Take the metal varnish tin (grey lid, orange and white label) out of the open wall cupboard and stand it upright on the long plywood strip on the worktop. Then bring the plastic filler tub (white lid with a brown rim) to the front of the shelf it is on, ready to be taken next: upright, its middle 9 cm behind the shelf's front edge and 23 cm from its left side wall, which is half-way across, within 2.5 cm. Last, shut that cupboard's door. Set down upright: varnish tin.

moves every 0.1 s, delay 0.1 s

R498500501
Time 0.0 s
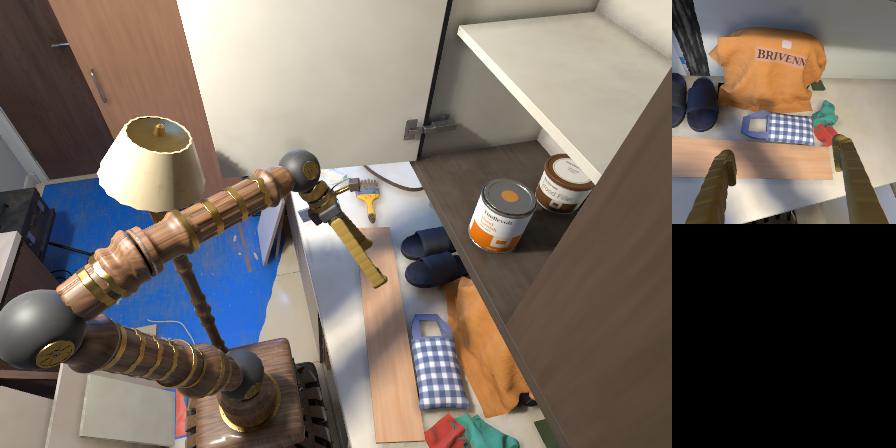C549 R527730410555581482516468406140

R500496499500500499500
R501491495500500497500
R505480490501500494500
R509468486502499491500
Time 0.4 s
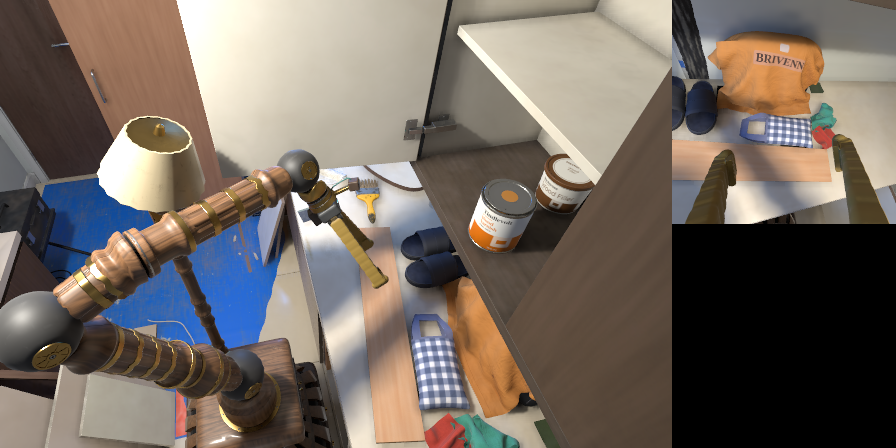C549 R527728409557580482515468406140

R513458485503500488500
R517453488504501486500
R519452492504502485500
R520451495504502484500
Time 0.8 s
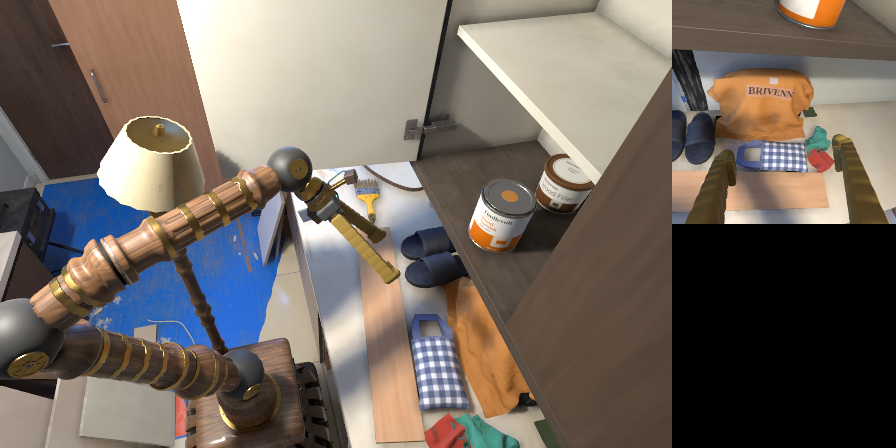C549 R534710403570570486509472405140

R520451498505502484500
R519450499506502484500
R519450500507502484500
R519450499507502484500
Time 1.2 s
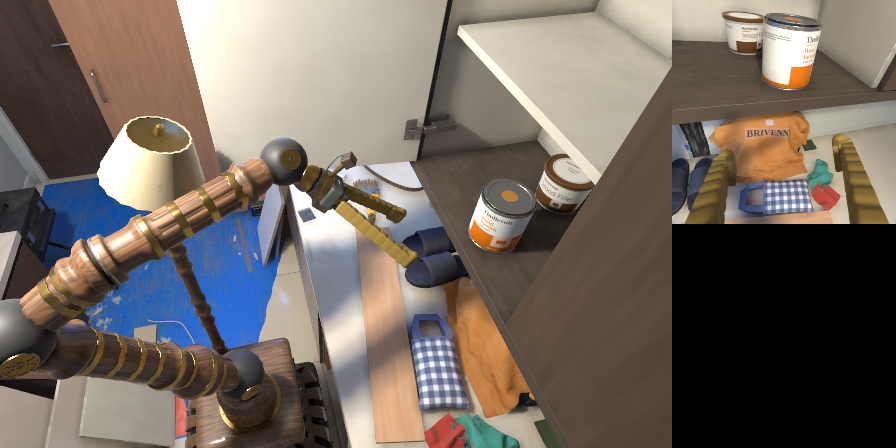C549 R543689401582555489501479402140

R519449499508502484500
R518450500508501484500
R517453501508501485500
R515459502507500486500
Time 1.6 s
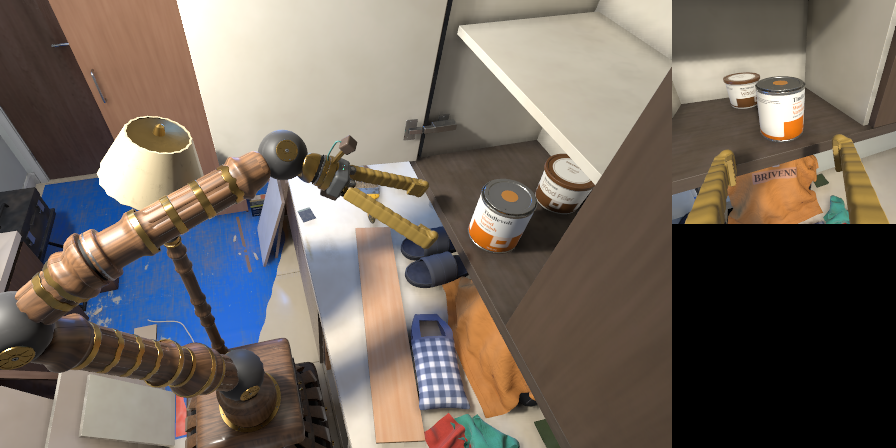C549 R552668401592539493496491400140

R511469503505500489500
R507479503504500492500
R503489502
hold
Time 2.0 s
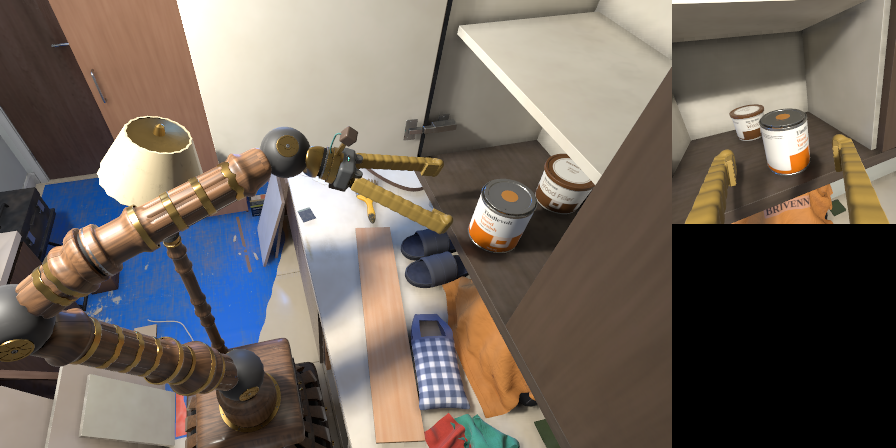C549 R557656401596527495495500400140

hold
R498500502500500499500
hold
R500500501
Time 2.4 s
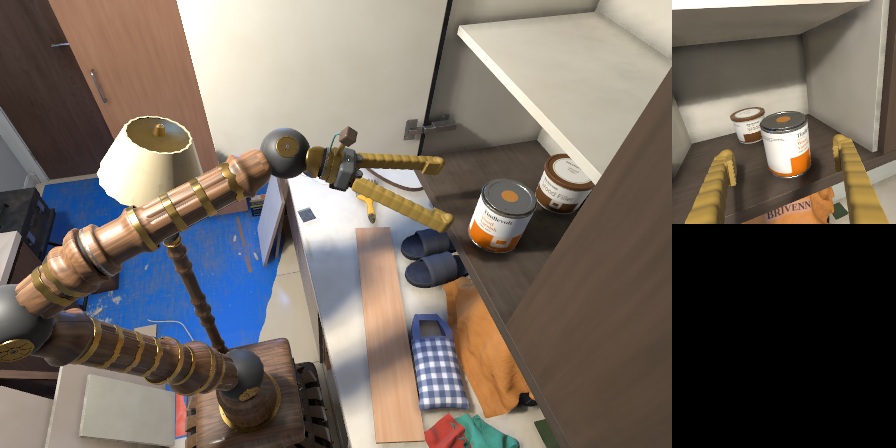C549 R557656401596526495495500400140

R506502500
R514504499
R526507498
R536510497
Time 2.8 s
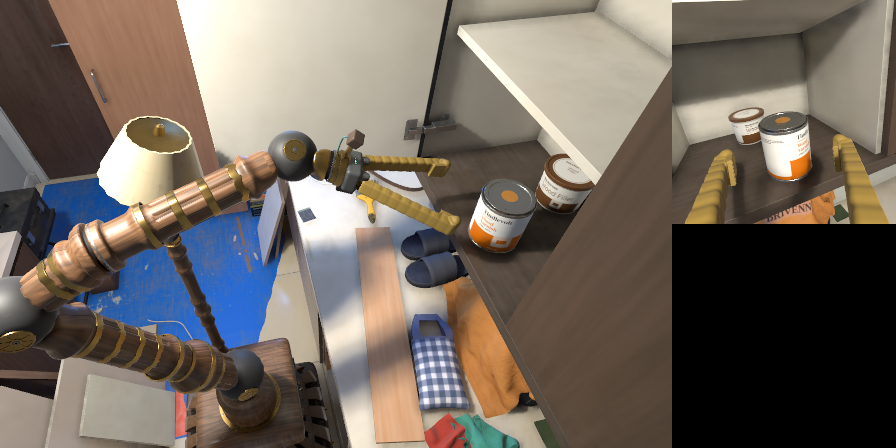C549 R562657401596526495495500400140

R542511497500501499500
R541510498
R535507499
R527504499
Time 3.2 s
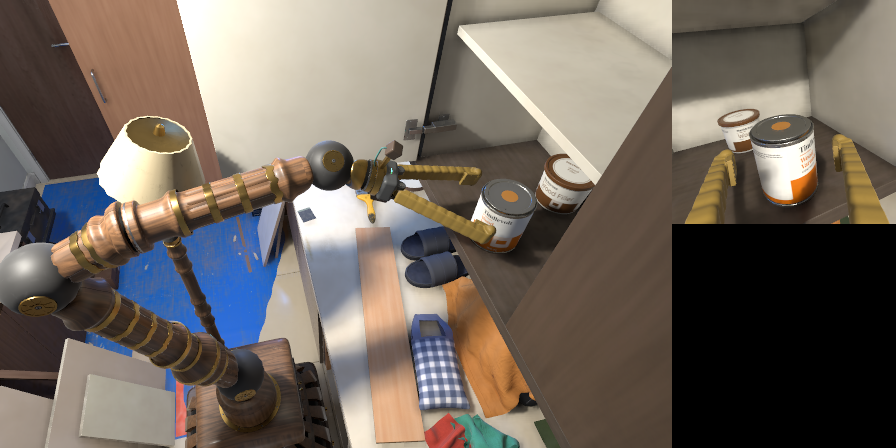C549 R580662399596526495495500400140

R519502499
R511500500
R505500501
hold
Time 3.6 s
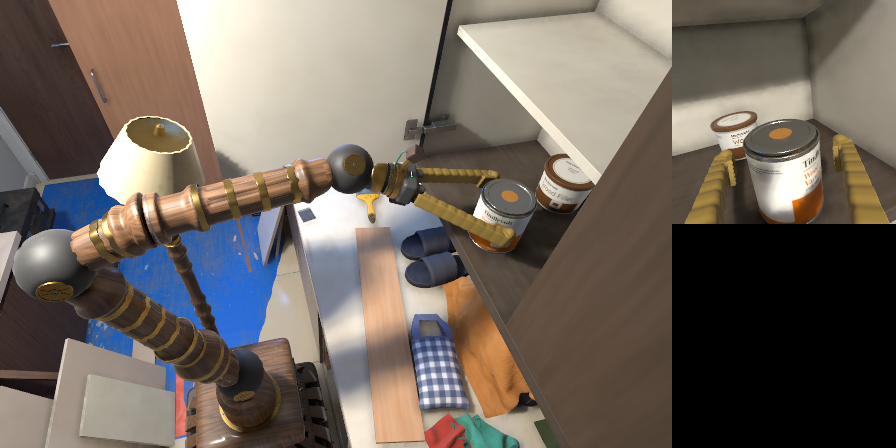C549 R588663399596526495494500400140

hold
hold
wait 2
R496498502
hold
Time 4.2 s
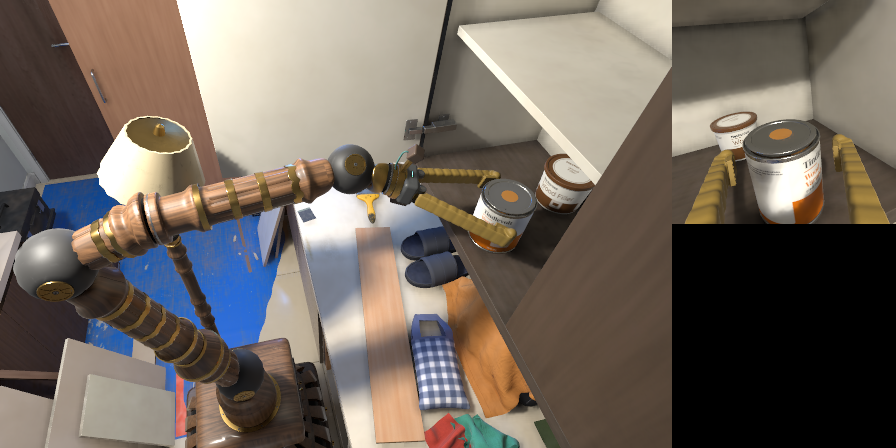C549 R588663399596526495494500400140

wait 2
R498499502500500500460
R498499502500500500460
R498500501500500500460
hold
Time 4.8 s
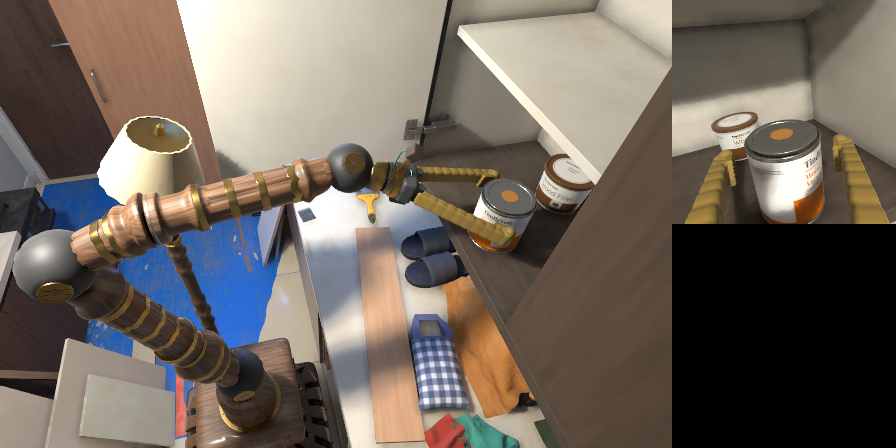C549 R587662399596526495494500400140

R498499501
R498499502499500500460
R498499502499500500460
R498499501500500500466
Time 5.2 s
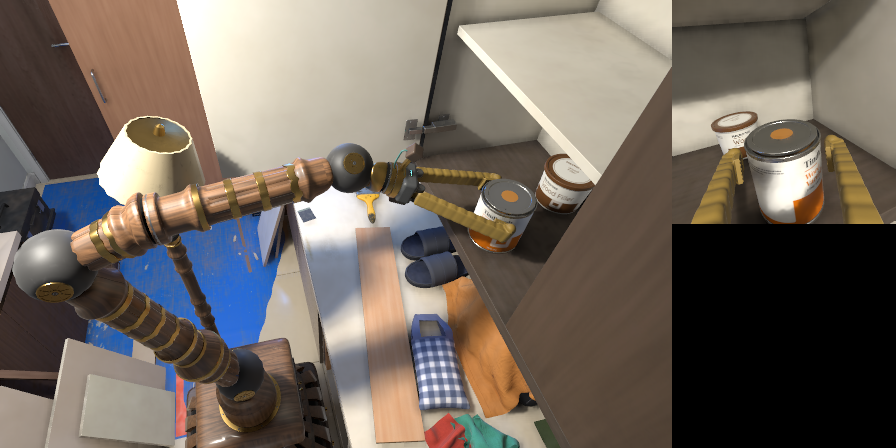C549 R587662399596526494494500400115

hold
hold
hold
hold
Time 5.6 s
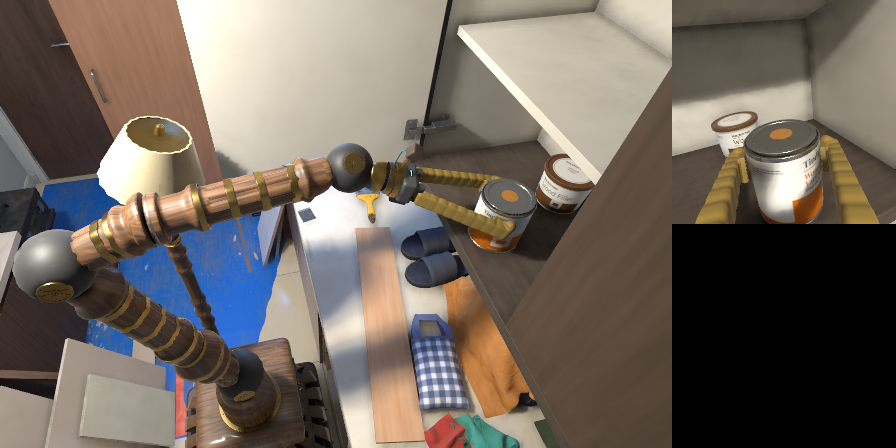C549 R587662399596526495494500400104

hold
R497495501
R495489502
R493484502500500499500
R493484502
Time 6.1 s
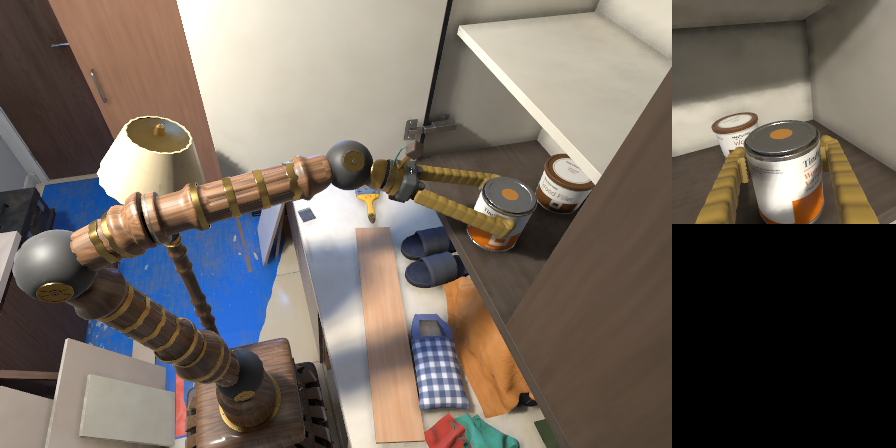C549 R587660399596526494494500400104

R494487501
hold
hold
hold
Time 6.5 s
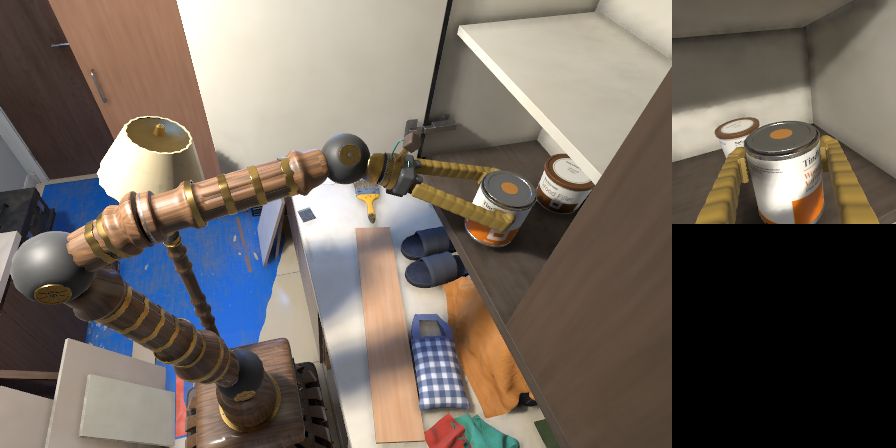C549 R585657399596526495494500400104

R490497499
R480496495
R467494488500502499500
R457494481500505500500
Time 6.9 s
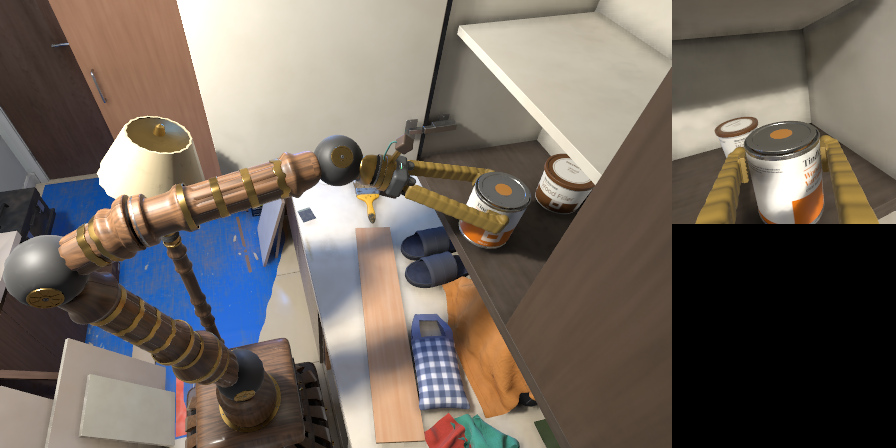C549 R580657397597526494494500400104

R451494474500507500500
R451496469500509500500
R453501466500511500500
R457508464500513500500
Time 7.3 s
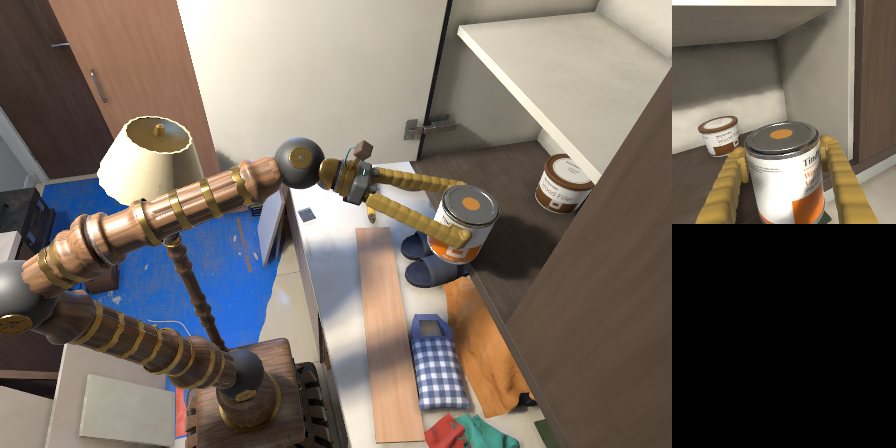C549 R561656385595525483483500402104

R465519464501514500500
R474531466501516500500
R486542471500517500500
R495548477500516500500
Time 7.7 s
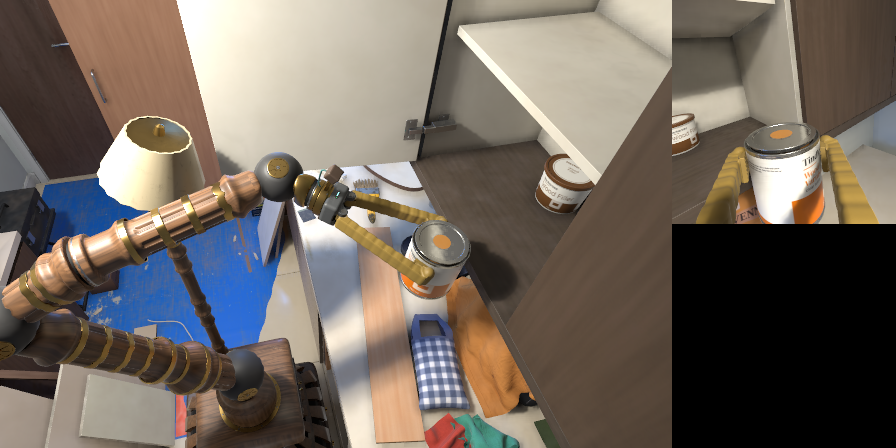C549 R548666369590525464462500407104

R501553483501515501500
R502554487501514501500
R504555490500514501500
R504555492500515501500
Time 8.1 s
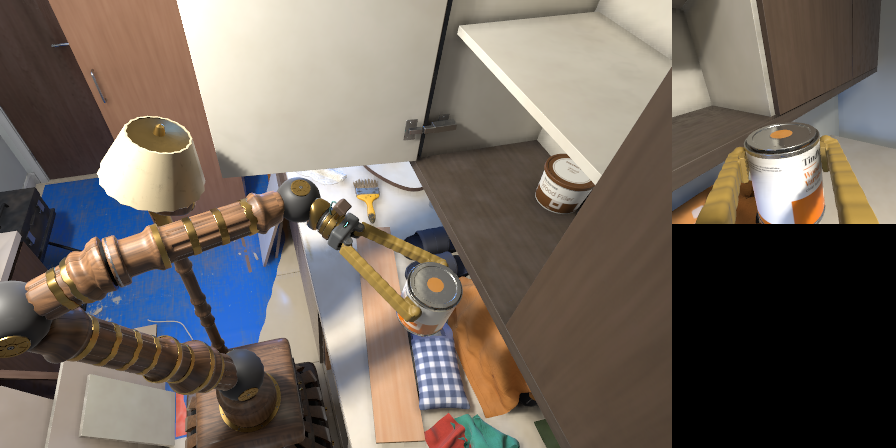C549 R549689362580525446444500417104

R504556494501515501500
R504555495501514500500
R502556496501514500500
R501556497500514501500
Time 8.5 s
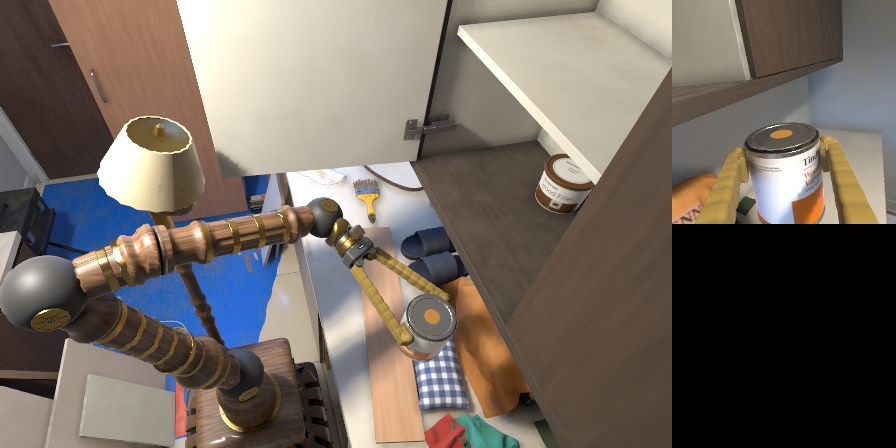C549 R551713358568525431428501430104

R500556498500514501500
R500556499501514501500
R499555500501513500500
R497556501500513500500
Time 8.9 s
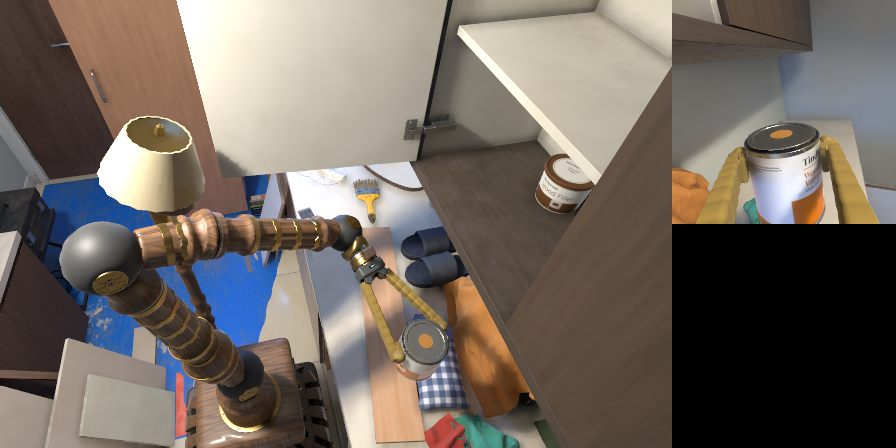C549 R552737357553525419416501446104

R496556501500512500500
R496556501500512501500
R495555501501513501500
R494555502501513501500
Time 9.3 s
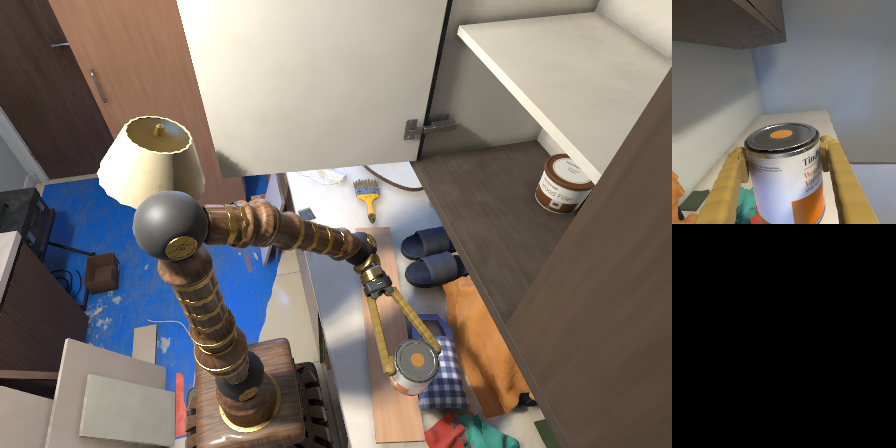C549 R551761357538525411408501461104

R494555503501512500500
R494555503500511500500
R494554502500510500500
R495551502501508500500
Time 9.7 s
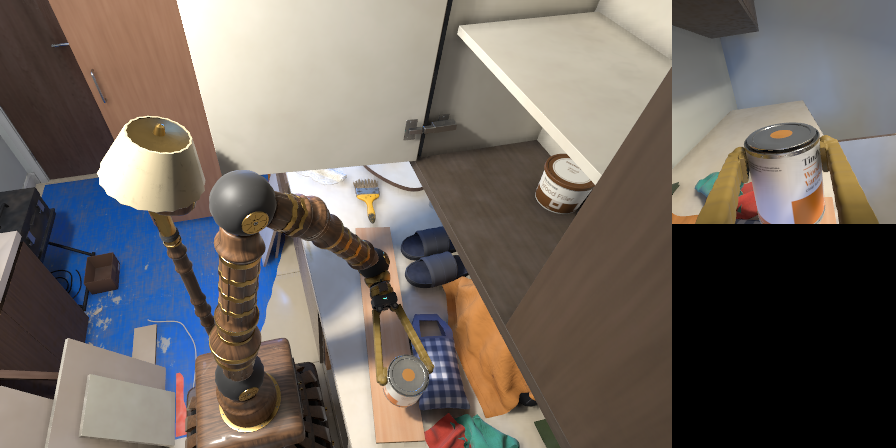C549 R549786357522525406403501477104

R496542502501505500500
R497532502501503500500
R498522501
R498514501
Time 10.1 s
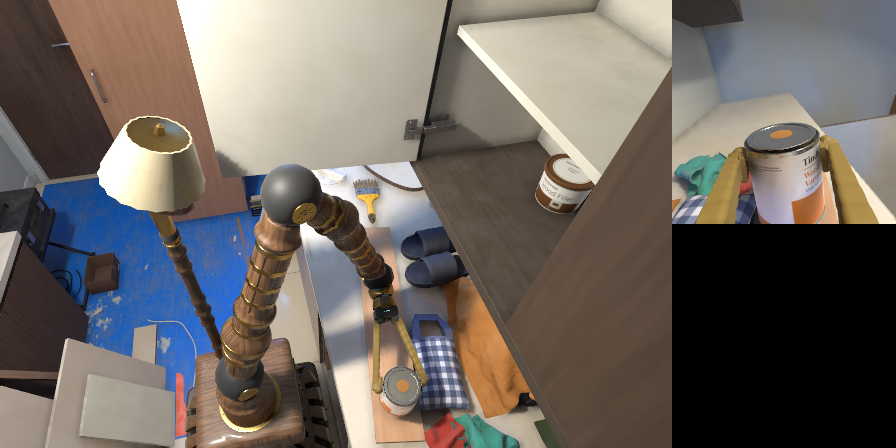C549 R548803358516525405401501484104

R499506501
R499501502
hold
hold
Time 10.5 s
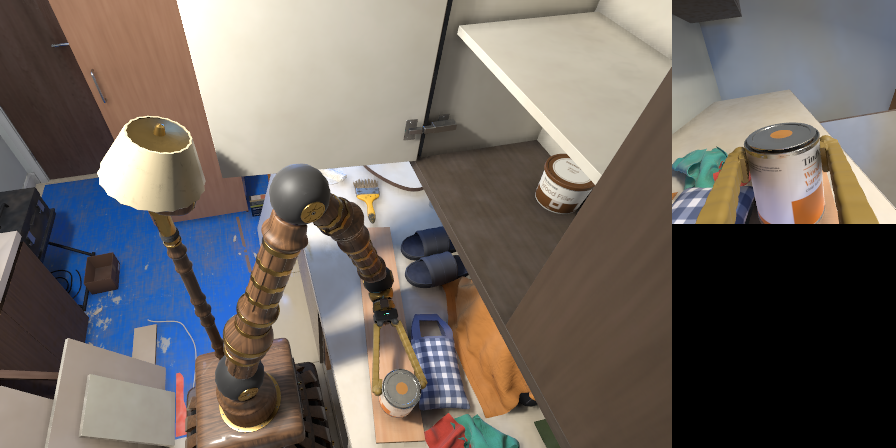C549 R548807358516526405401501484104

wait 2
R499497500
R499497500499500500500
hold
R499498501
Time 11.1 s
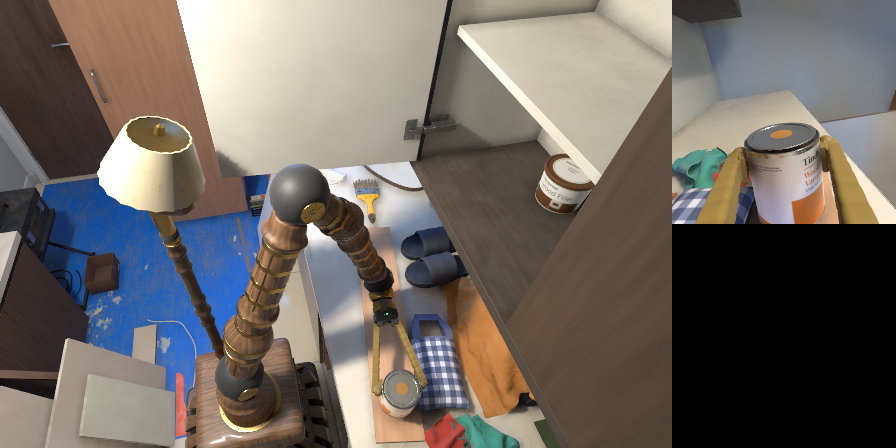C549 R548807357516526405401501484104

hold
hold
R499499501499500500500
R499500501496500500500
R498501501494500499500
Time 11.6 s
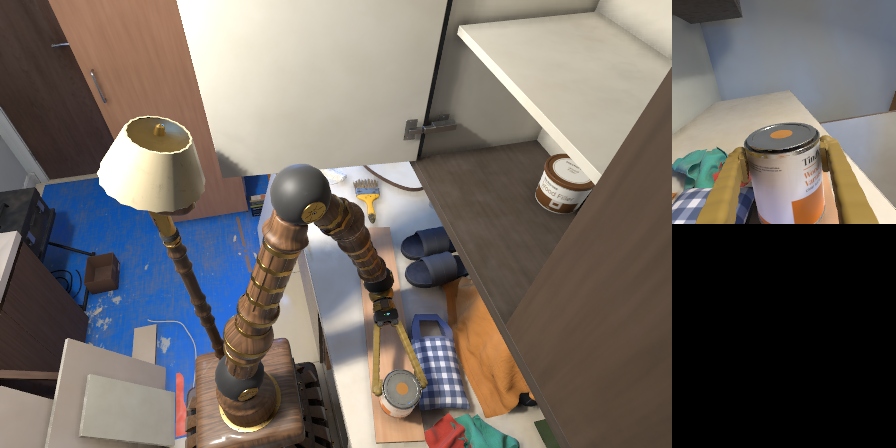C549 R549807357516525405401501484104

R498502501494500499500
R498503501495501499500
R499503501496501499500
R499502501497500500500
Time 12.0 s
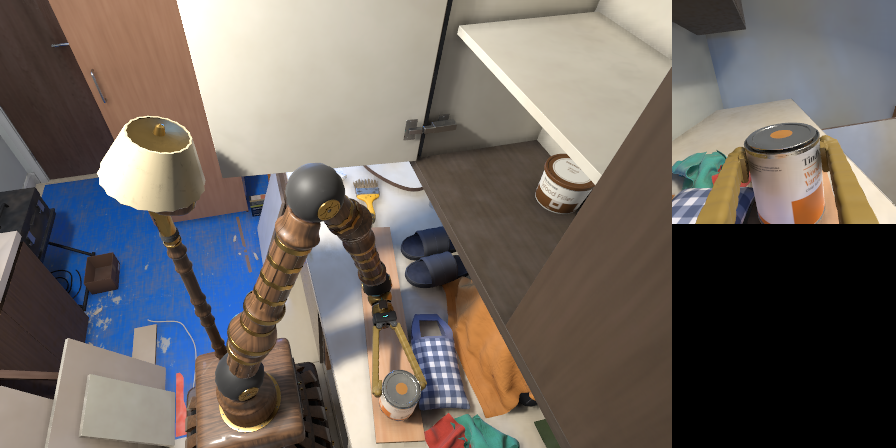C549 R549809357516518403401500484104

R499502501
R499502501
R499503501
R498497500
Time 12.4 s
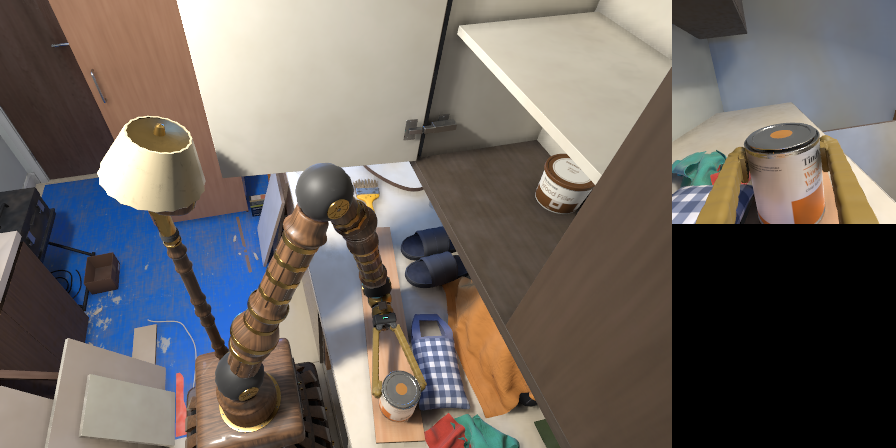C549 R549810358516515402401500484104

R498497500
hold
hold
hold
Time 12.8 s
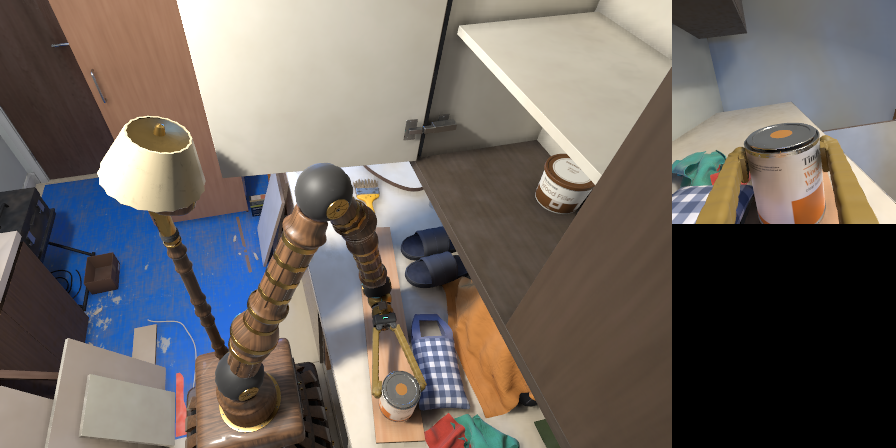C549 R549810357516515402401500484104

hold
R499499500500500499536
hold
hold
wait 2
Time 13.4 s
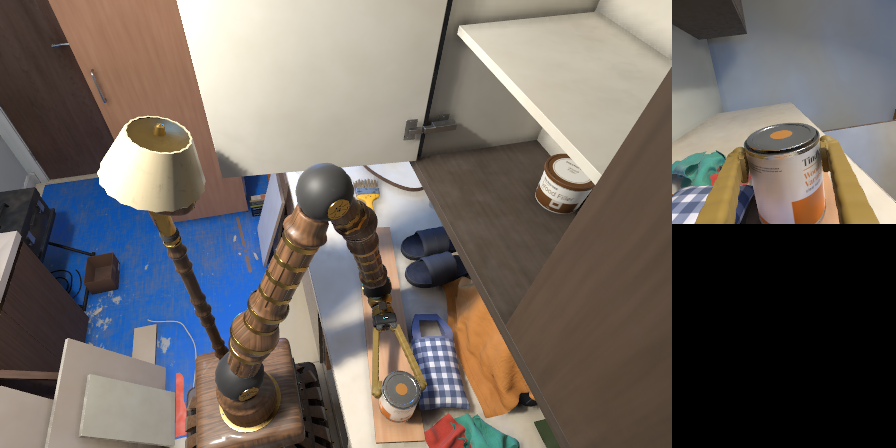C549 R549810357516515402401500484107

R498500501
hold
hold
hold
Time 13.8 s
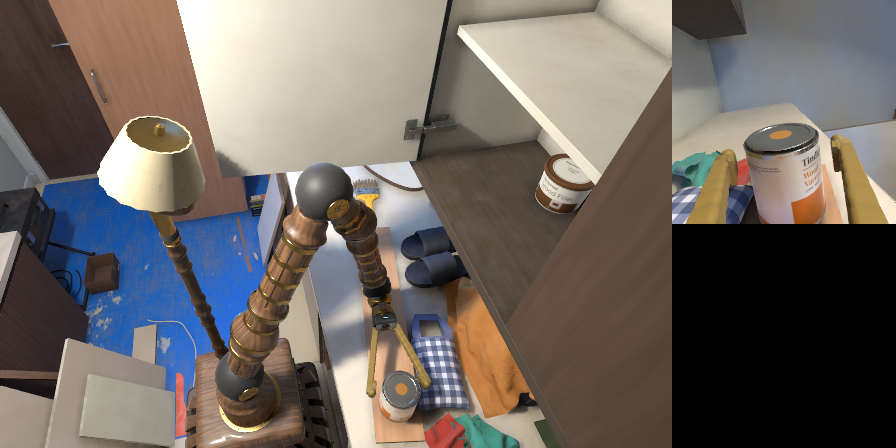C549 R548810357516515402401501484140

hold
R499497502
R498490506
R497480510
R497466515
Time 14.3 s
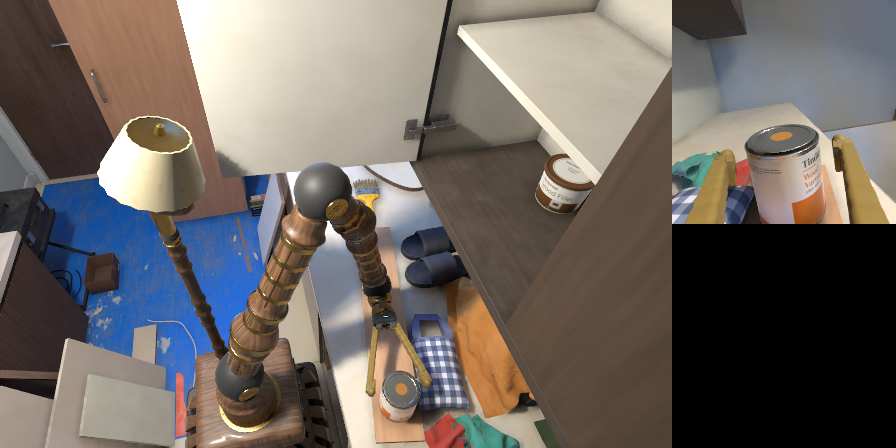C549 R548808358516515402401501484140

R497454516501498500500
R499448513502496500500
R500448510502494500500
R501450507502492501500
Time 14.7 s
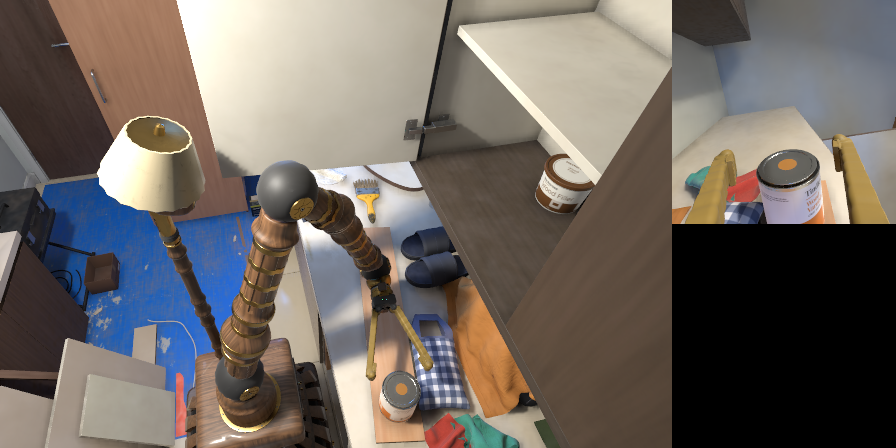C549 R548791364518518403402501481140

R503452505502490501500
R503453504503489501500
R503455505503489501500
R502455504503488501500
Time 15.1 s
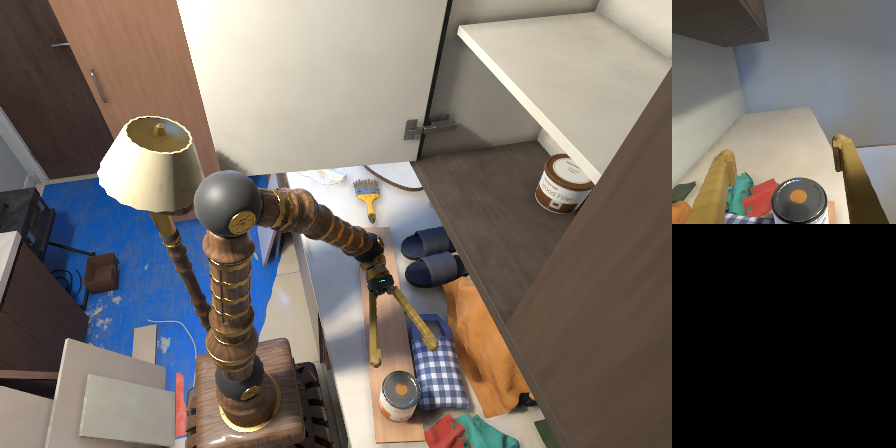C549 R550770366530523408405500469140

R502454504504487501500
R501453504504486501500
R500452505503486501500
R499451505503485501500
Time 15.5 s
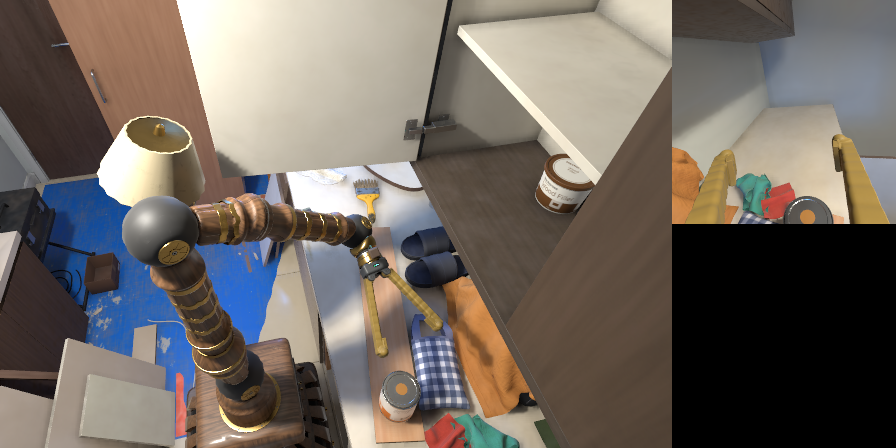C549 R551751368545530416412500452140

R496450505503485502500
R494448505503484502500
R492447506503483502500
R490446508503483501500
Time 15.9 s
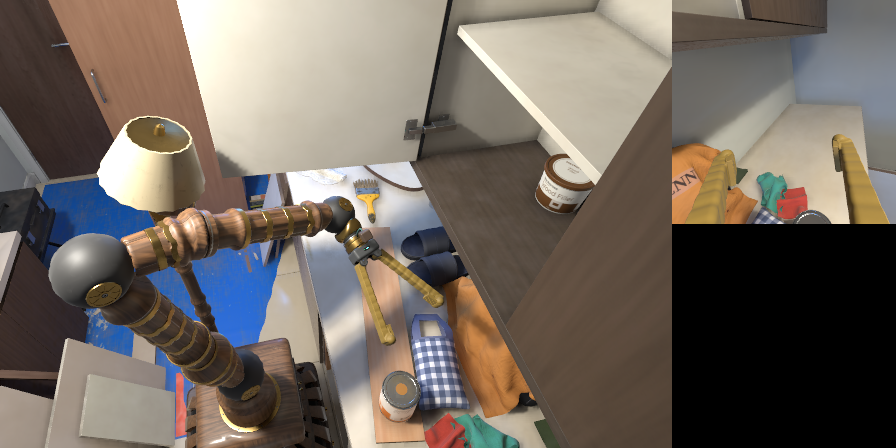C549 R550730370561537429424500435140

R490445510502483501500
R490445512501482501500
R492445515501482501500
R494446519501482500500
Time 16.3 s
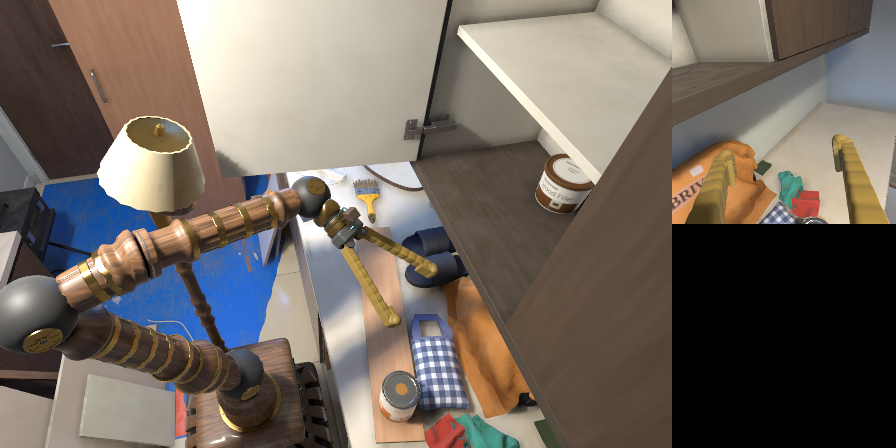C549 R546707373575541448443500418140

R499448523501482500500
R505450527501483500500
R512455531500483499500
R520461535500484499500
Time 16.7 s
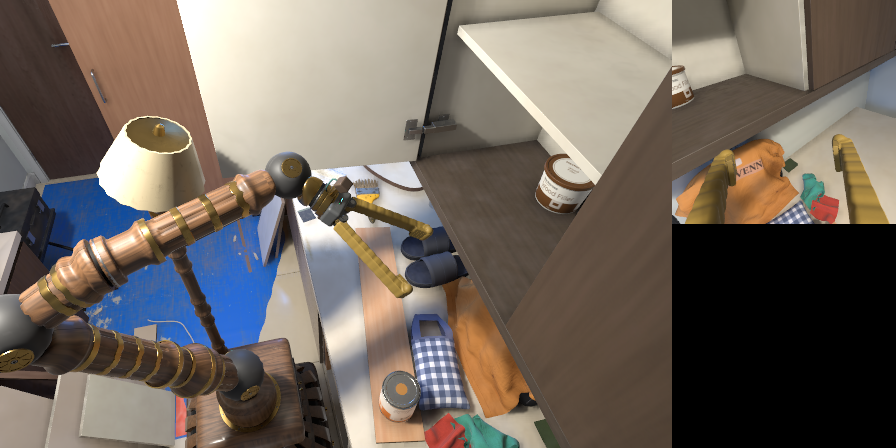C549 R547684382584544469465501406140

R527468537500485499500
R534475539500487499500
R538482538500488498500
R541488537499489498500
